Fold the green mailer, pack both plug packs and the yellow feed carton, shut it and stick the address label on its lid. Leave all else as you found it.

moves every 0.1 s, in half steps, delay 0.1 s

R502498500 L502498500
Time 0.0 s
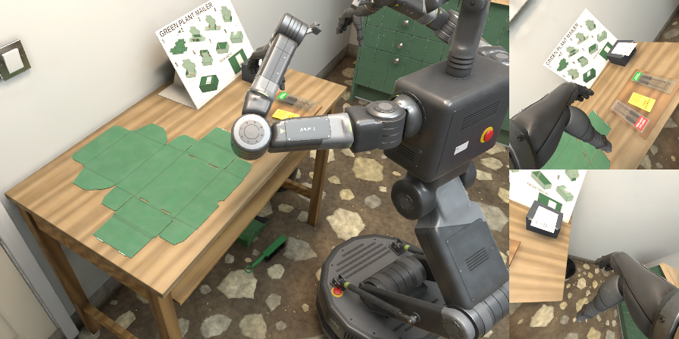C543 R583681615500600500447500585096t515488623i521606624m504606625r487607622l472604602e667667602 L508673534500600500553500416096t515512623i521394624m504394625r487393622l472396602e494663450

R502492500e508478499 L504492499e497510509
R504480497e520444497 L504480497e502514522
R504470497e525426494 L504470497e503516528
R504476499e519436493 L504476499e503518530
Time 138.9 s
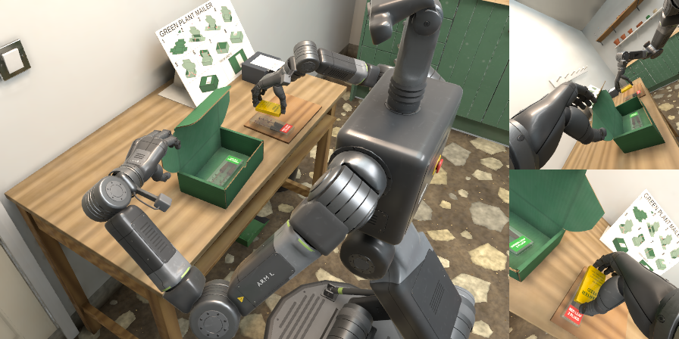C543 R506703536500600500411500545081t515500625i521595626m504596625r487595622l472592608e602684544 L447667434522575563475567430056t515489624i521418625m504418625r487417622l472415609e477695355

R427496397
R433496394
R439498391
R440498389e394512451
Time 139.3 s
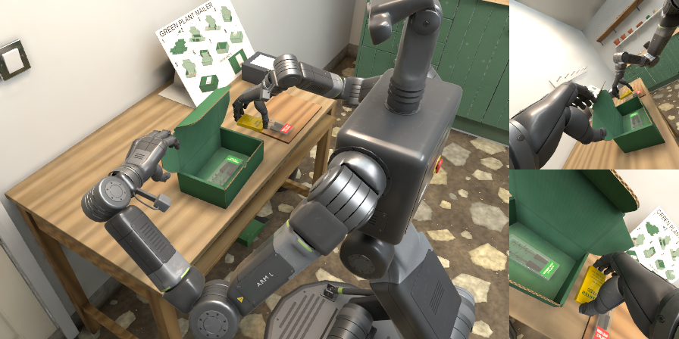C543 R492702515500600500411500546081t515500625i521595626m504596625r487595622l472592608e578691538 L447667434522575563475567430056t515489624i521418625m504418625r487417622l472415609e477695355

R440498391
R439502393
R437520405
R438544423
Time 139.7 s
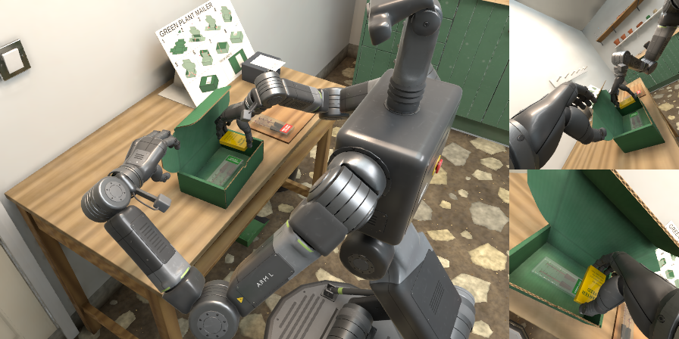C543 R480703494500600500411500546081t515500625i521595626m504596625r487595622l472592608e558693527 L447667434522574563475567430056t515489624i521418625m504418625r487417622l472415609e477695355

R458566457
R481576485
R496570503
R501554504e520514499
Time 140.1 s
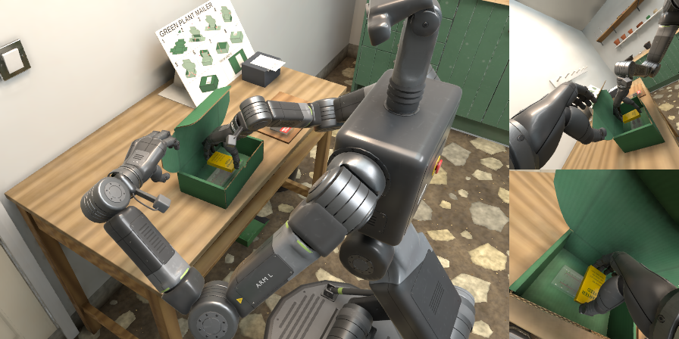C543 R472716486500600500411500546081t515500625i521595626m504596625r487595622l472592608e553697518 L447667434522574563475567430056t515489624i521418625m504418625r487417622l472415609e477695355

R502528502
hold
R502500500
hold
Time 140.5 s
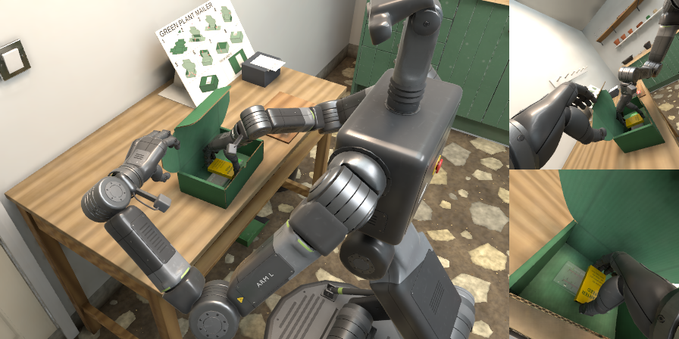C543 R472721486500600500411500546081t515500625i521595626m504596625r487595622l472592608e555699518 L447667434522574563475567430056t515489624i521418625m504418625r487417622l472415609e477695355

hold
Rt500504500i500498500m500499500r500499500
Rt500501500i500501500m500501500r500500501
Rt500499500r500501500l500501500
Rt500498500i500502500m500502500r500502500l500502499
Rt500498500i500502500m500502500r500502500l500502499
Rt500497500i500503500m500503500r500503500l500504499
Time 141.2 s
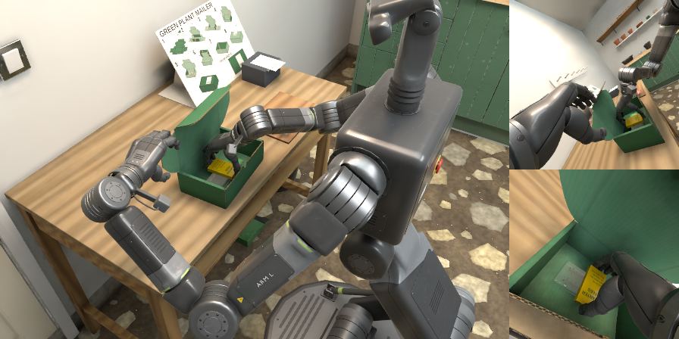C543 R472721486500600500411500546084t515498624i521597626m504597625r487596622l472593608e555699518 L447667434522574563475567430056t515489624i521418625m504418625r487417622l472415609e477695355

Rt500495500i500504500m500505500r500506500l500507497
Rt500495500l500508496
Rl500507497
hold
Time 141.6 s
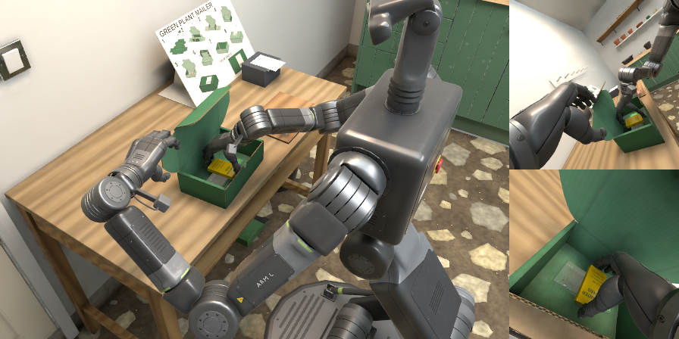C543 R472721486500600500411500546095t515492624i521602625m504602625r487602622l472599605e555699518 L447667434522574563475567430056t515489624i521418625m504418625r487417622l472415609e477695355

Ri500501500
hold
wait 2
R502484502
R504460501
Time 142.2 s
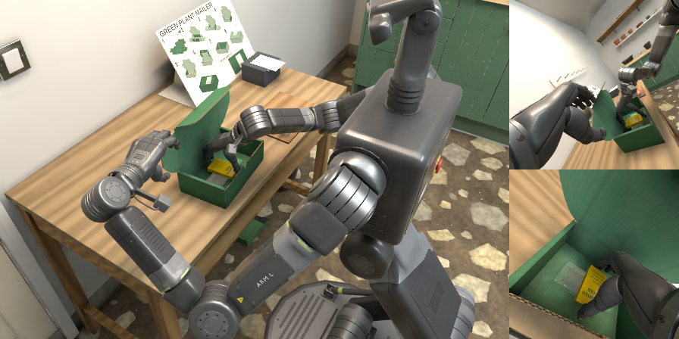C543 R472721486500600500411500546096t515491624i521602626m504603625r487603622l473601604e555699518 L447667434522574563475567430056t515489624i521418625m504418625r487417622l472415609e477695355

R511432506
R525414514
R543414537
R562430564
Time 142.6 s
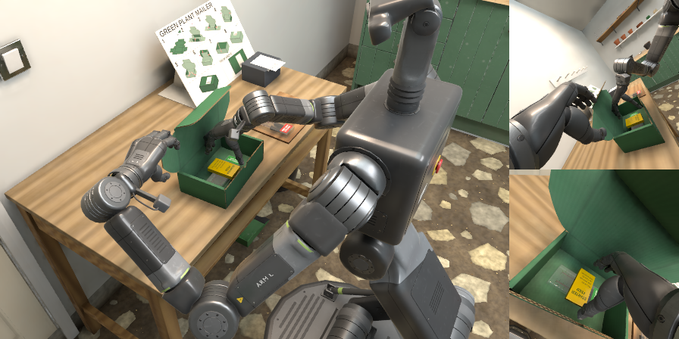C543 R475708488500600500411500546096t515491624i521602626m504603625r487603622l473601604e553696520 L447667434522574563475567430056t515489624i521418625m504418625r487417622l472415609e477695355

R571452591e562480566
R571474607e585482569
R569486618e598482564
R569488620e608478559
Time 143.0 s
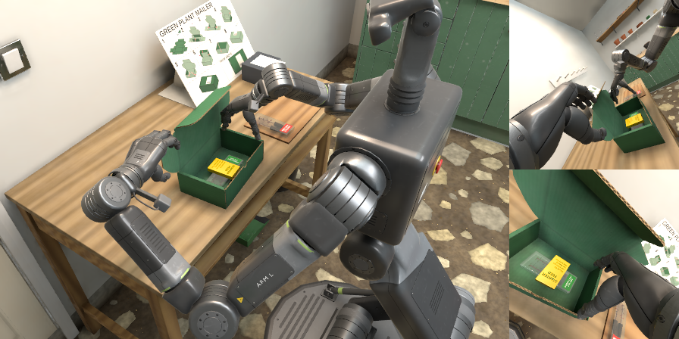C543 R487700506500600500411500546096t515491624i521602626m504603625r487603622l473601604e564692531 L447667434522574563475567430056t515489624i521418625m504418625r487417622l472415609e477695355

R555490596
R531492551
hold
hold
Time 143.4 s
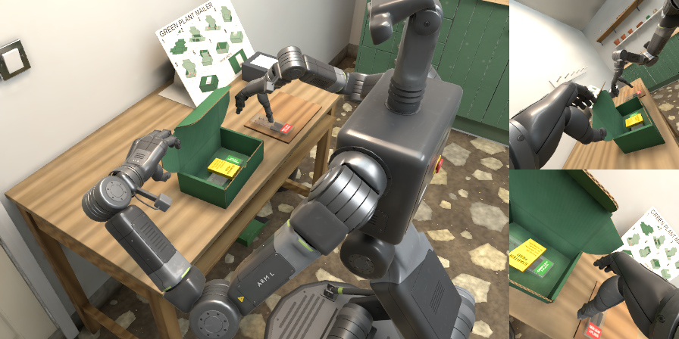C543 R496698522500600500411500546096t515491624i521602626m504603625r487603622l473601604e580688540 L447667434522574563475567430056t515489624i521418625m504418625r487417622l472415609e477695355

hold
R511500514500474500500t500504500i499500500m500497500r501498500l500497501
R523502528500448500500t500509500i500494500m500491500r501493500l500493503
R531500539500434500500t500512500i500491500m500488500r500489500
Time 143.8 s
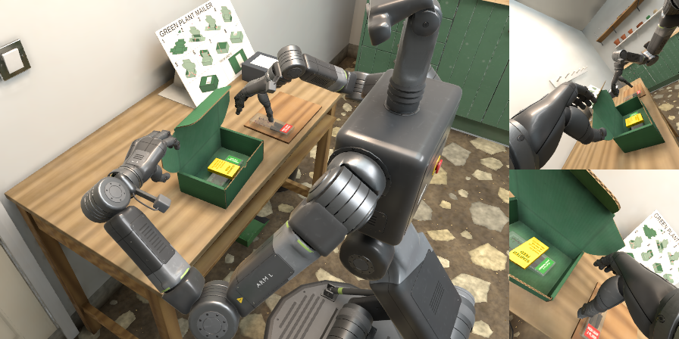C543 R497698523500600500407500536092t515494624i521601626m504601625r488601622l473598606e582688541 L447667434522574563475567430056t515489624i521418625m504418625r487417622l472415609e477695355

R531500537500430500500t500505500i500490499m500490500r500489500l499495502
R529500538500430500500t500505500i500497499r500496500
R528502536498430502500i500496500r500497500
R527500536498432502500t500508500m500498500
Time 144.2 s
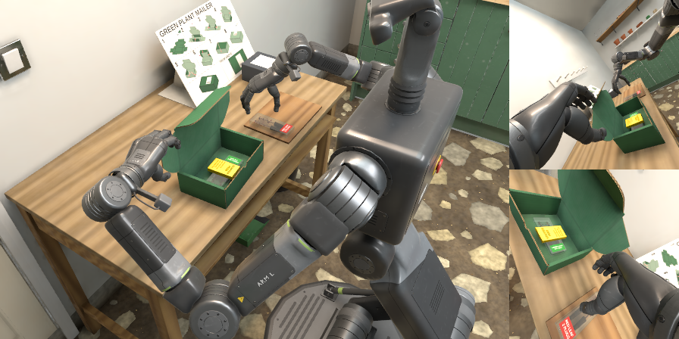C543 R502699530501600500401501490072t515503624i521591625m504589625r488591622l473588609e595682546 L447667434522574563475567430056t515489624i521418625m504418625r487417622l472415609e477695355

R528500536500430500500t500501500i500498500m500499500
R528500536500430500500
R528500536500430500500
R527500536500430500500
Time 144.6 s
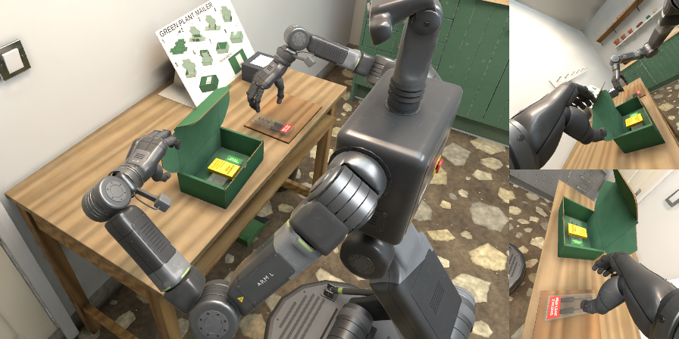C543 R508699538500600500416500446067t515506624i521588625m504588625r488589622l473588609e598678547 L447667434522574563475567430056t515489624i521418625m504418625r487417622l472415609e477695355

R526508532500432500500
R518544523500450500500
R512576512500472500500
R507564503502490500500
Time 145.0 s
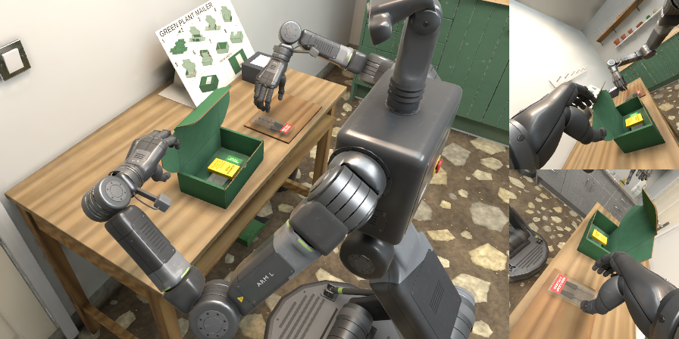C543 R512705543500600499444500417068t515505624i521588625m504588625r488589622l473588609e593677548 L447667434522574563475567430056t515489624i521418625m504418625r487417622l472415609e477695355

R504530499
hold
R502498500500500500500
hold
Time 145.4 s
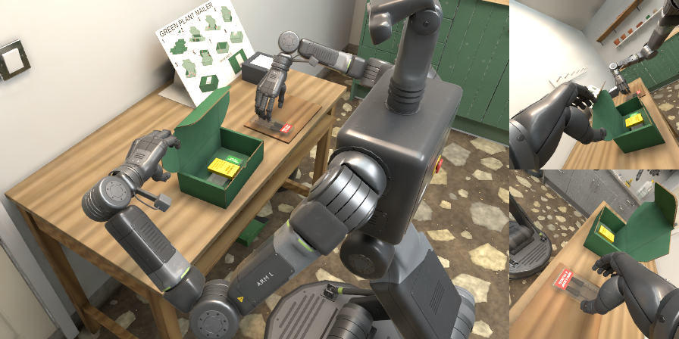C543 R512711544500600500446500416068t515505624i521588625m504588625r488589622l473588609e594680547 L447667434522575563475567430056t515489624i521418625m504418625r487417622l472415609e477695355

hold
R500530500
R502560500
R502572498
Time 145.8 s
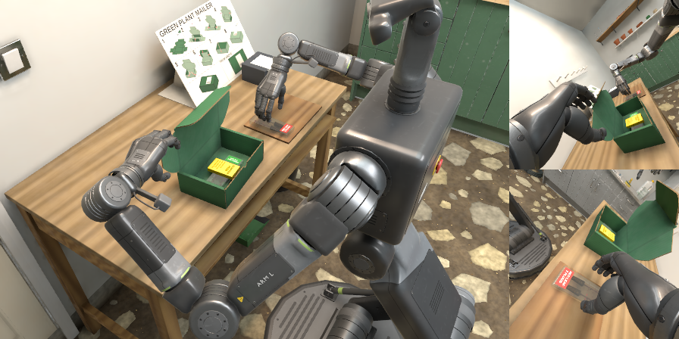C543 R512715544500600500446500416068t515505624i521588625m504588625r488589622l473588609e594680546 L447667434522574563475567430056t515489624i521418625m504418625r487417622l472415609e477695355

R502558500
R502532500
R502512500
hold
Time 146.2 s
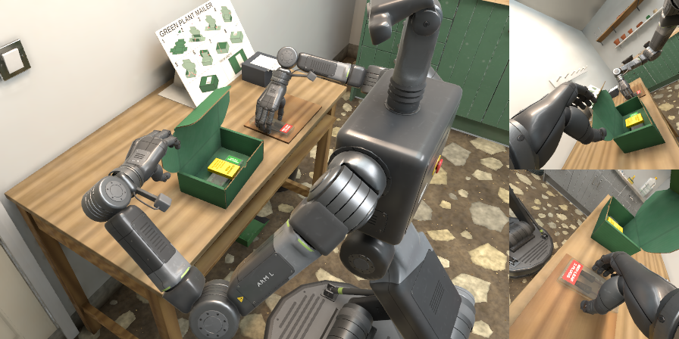C543 R512725544500600500446500416068t515505624i521588625m504588625r488589622l473588609e595684544 L447667434522575563475567430056t515489624i521418625m504418625r487417622l472415609e477695355

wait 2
Rt500505500i500494500m500494500r500495500l500497500
Rt500511500i500488500m500489500r500490500l500491500
Rt500512500i500488500m500488500r500489500
Rt500510500i500495500m500494500r500490500l499495498
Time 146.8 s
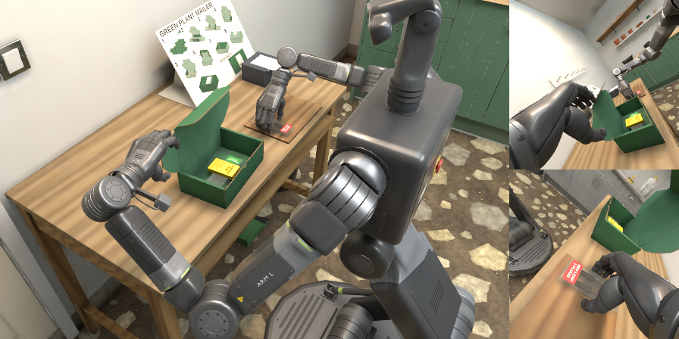C543 R512725544500600500446500416057t515510624i521582625m504582625r488584622l473583611e595685544 L447667434522575563475567430056t515489624i521418625m504418625r487417622l472415609e477695355

Rt500502500i500500499m500501500r500495500l499498499
Rt501507499i500498499m500501499r500499499
Rt500509499i500497500m500500499r500499499
Rt500510499i500495500m500497499
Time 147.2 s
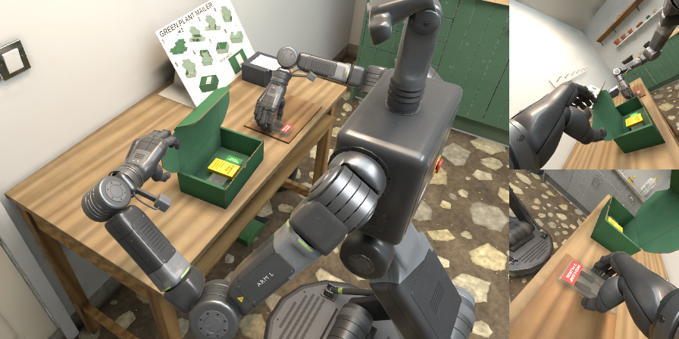C543 R512725544500600500446500416053t515512625i521579625m504580625r487578622l472578609e595684544 L447667434522574563475567430056t515489624i521418625m504418625r487417622l472415609e477695355

Rr500499500l500498500
Rt499509499
Rm500497500
hold
hold
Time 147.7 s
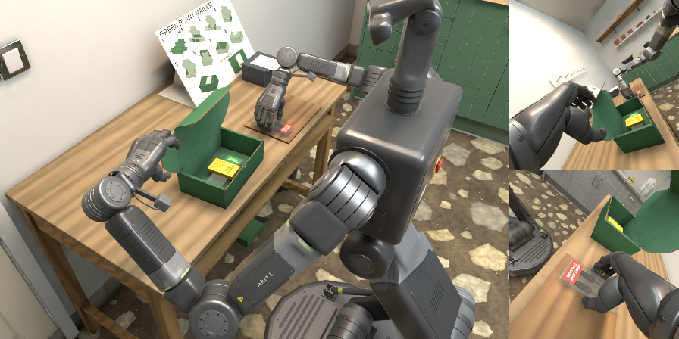C543 R512725544500600500446500416051t515513624i521579625m504579625r487579622l472576609e595684544 L447667434522575563475567430056t515489624i521418625m504418625r487417622l472415609e477695355

R500470498
R499440496500504500500
R495404493500518500500
R492394487500532500500
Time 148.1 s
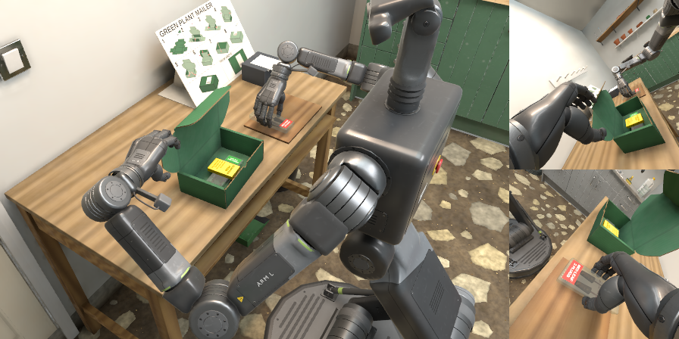C543 R512718544500600500444500417051t515513624i521579625m504579625r487579622l472576609e595683545 L447667434522575563475567430056t515489624i521418625m504418625r487417622l472415609e477695355

R487412482500546500500
R486450478500554500500
R484480476500558500500
R484490476500560502500
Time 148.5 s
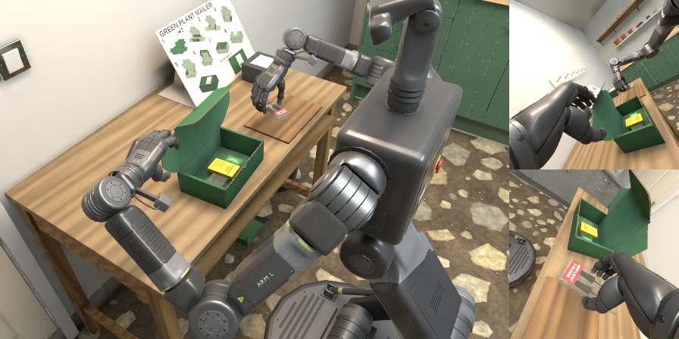C543 R509703540500600500421500439051t515513624i521579625m504579625r487579622l472576609e598679547 L447667434522574563475567430056t515489624i521418625m504418625r487417622l472415609e477695355

R482494477500562500500
R482496477500562500500
R481498475500562500500
R481498475500562502500
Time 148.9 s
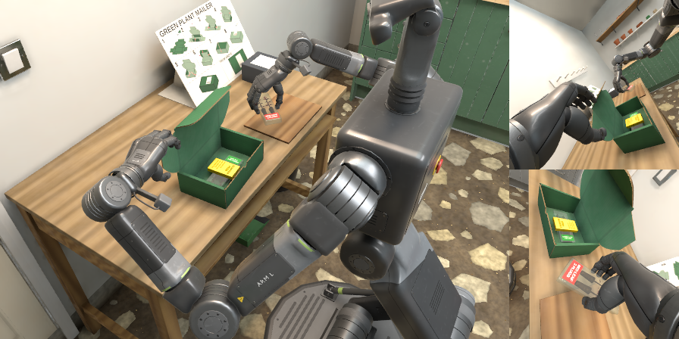C543 R506703536501600500403501476051t515513624i521579625m504579625r487579622l472576609e601680546 L447667434522575563475567430056t515489624i521418625m504418625r487417622l472415609e477695355

R483496474498562500500
R484496476498560500500
R482496477500562500500
R479496473500560500500
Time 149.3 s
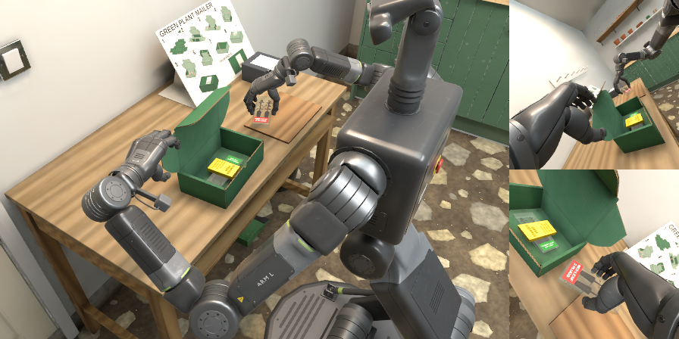C543 R502702531500600500401500517051t515513624i521579625m504579625r487579622l472576609e598683545 L447667434522575563475567430056t515489624i521418625m504418625r487417622l472415609e477695355

R470496454500548500500
R460496434500532500500
R450498411502516500500
R442498398
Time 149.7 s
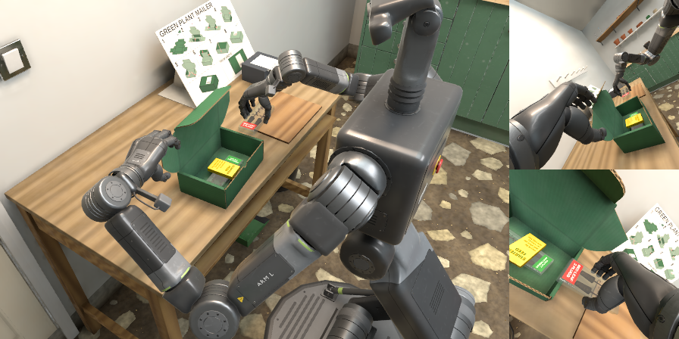C543 R496702521500600500411500545051t515513624i521579625m504579625r487579622l472576609e584689540 L447667434522575563475567430056t515489624i521418625m504418625r487417622l472415609e477695355

R439498391
R439500391
R439508395
R439520407
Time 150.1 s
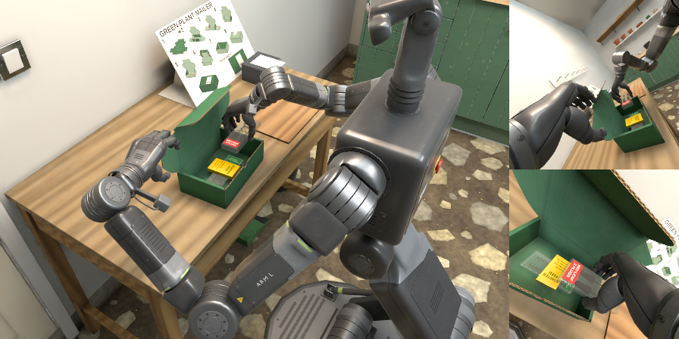C543 R483702500500600500411500546051t515513624i521579625m504579625r487579622l472576609e563693530 L447667434522575563475567430056t515489624i521418625m504418625r487417622l472415609e477695355

R448544434
R461566462
R479568485t498509500r501499500
R493552497e515514495
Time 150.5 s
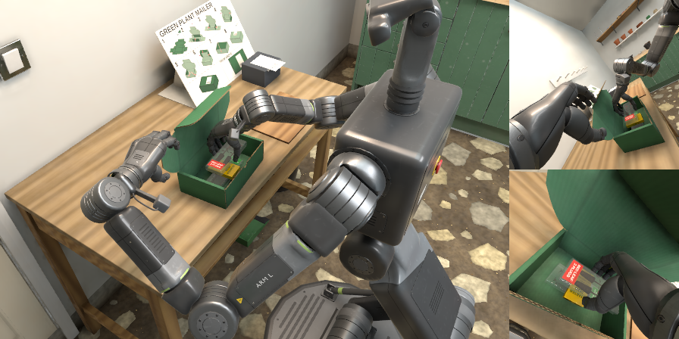C543 R474712488501600501411500546051t515513624i521579625m504579625r487579622l472576609e553696520 L447667434522574563475567430056t515489624i521418625m504418625r487417622l472415609e477695355

R500528502
hold
hold
Rt501509499
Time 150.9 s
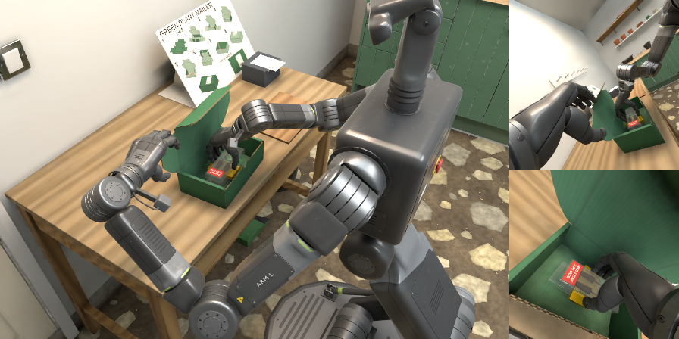C543 R473718488500600500411500546051t513513625i521579625m504579625r488580622l472576609e555698519 L447667434522574563475567430056t515489624i521418625m504418625r487417622l472415609e477695355

hold
hold
R504498501
R505498503
hold
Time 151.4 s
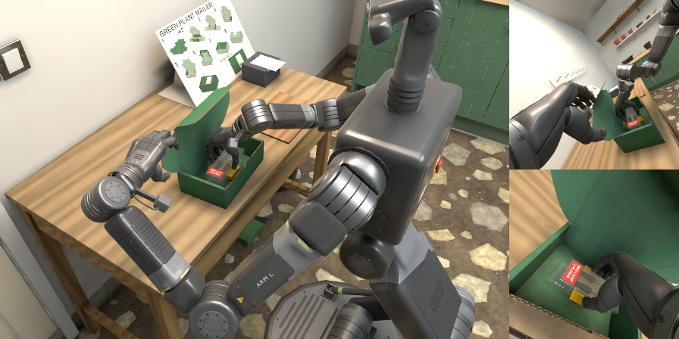C543 R473718488500600500411500546051t514513625i521579625m504579625r488580622l472576609e555698519 L447667434522574563475567430056t515489624i521418625m504418625r487417622l472415609e477695355

hold
hold
Rt500505500i500498500m500499500r500499500 Lt500506500i500494500m500495500r500494500l500495499
Rt500501500i500499500m500499500r500499500 Lt500511500i500489500m500489500r500489500l500491498
Rt500499500i500501500m500501500r500501500l500501500 Lt500512500i500488500m500488500r500488500l501492498
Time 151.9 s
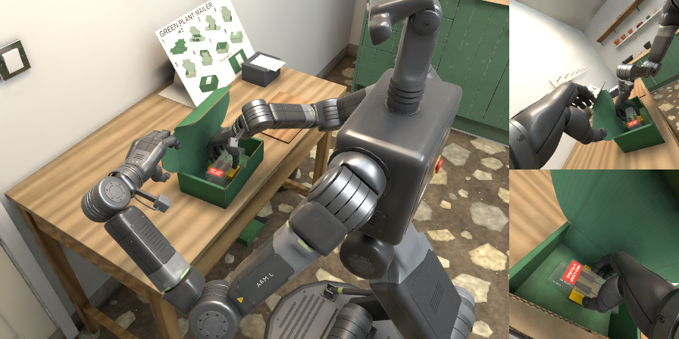C543 R473718488500600500411500546051t514513625i521579625m504580625r488580622l472576609e556698519 L447667434522574563475567430058t515490624i521416625m504416625r487416622l472413609e477695355

Rt500499500i500502500m500502500r500502500l500502500 Ll501495498
Rt500498500i500503500m500503500r500503500l500503500 Ll500497499
Rt500497500i500503500m500503500r500503500l500504500
Rt500493500i500508500m500508500r500509500l500512500 Ll499497499
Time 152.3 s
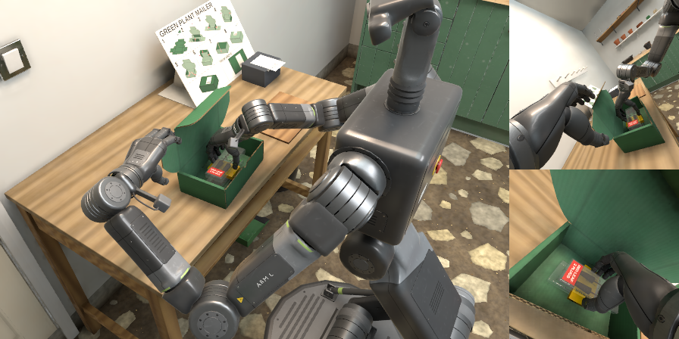C543 R473718488500600500411500546056t514511625i521581625m504582625r488581622l472577609e556698519 L447667434522574563475567430082t515502624i521405625m504405625r487404622l473406607e477695355

Rt501488500i500513500m500513500r500513500l500518497
Ri500511500r500512500
hold
hold
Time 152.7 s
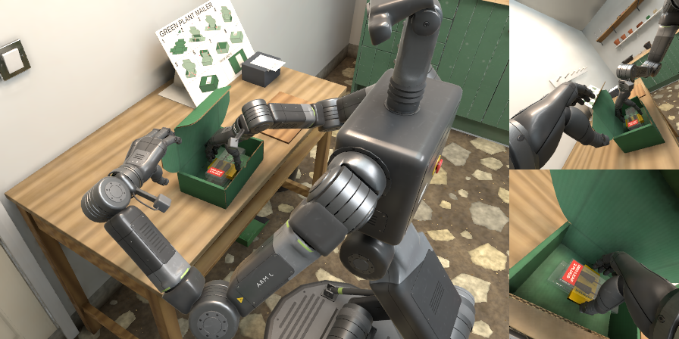C543 R473718488500600500411500546079t515499625i521594625m504594625r488594622l472595607e556698519 L447667434522574563475567430082t515502624i521405625m504405625r487404622l472403606e477695355

Rl500502499
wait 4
R504486501
R504460499
R518430509
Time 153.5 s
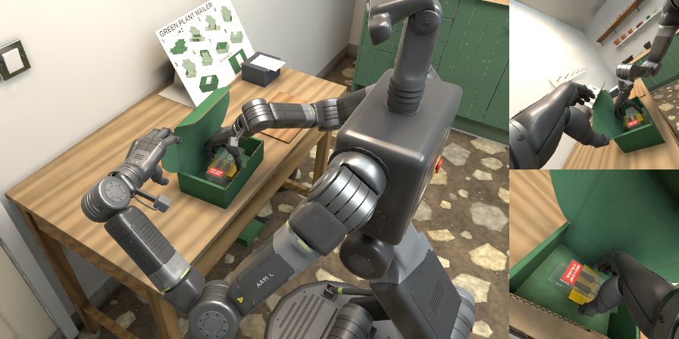C543 R473716488500600500411500546083t515498625i521595625m504595625r488597622l472595607e555698519 L447667434522574563475567430082t515502624i521405625m504405625r487404622l472403606e477695355

R541410527
R562420556
R570448589
R572478611e591484569
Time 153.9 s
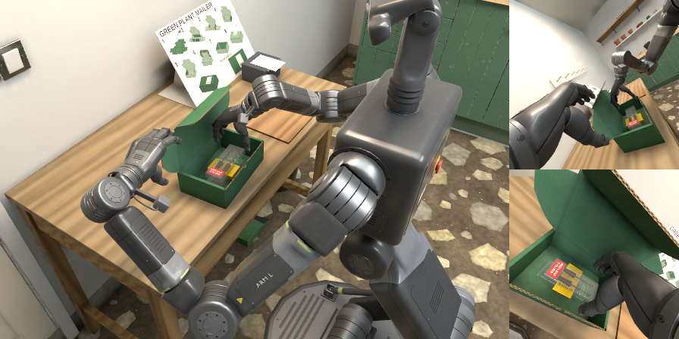C543 R481701495500600500411500546083t515498625i521595625m504595625r488597622l472595607e556693524 L447667434522574563475567430082t515502624i521405625m504405625r487404622l472403606e477695355

R572488622e607480569
R564486613498494502500
R551478597497486507500
R534468569496470513500
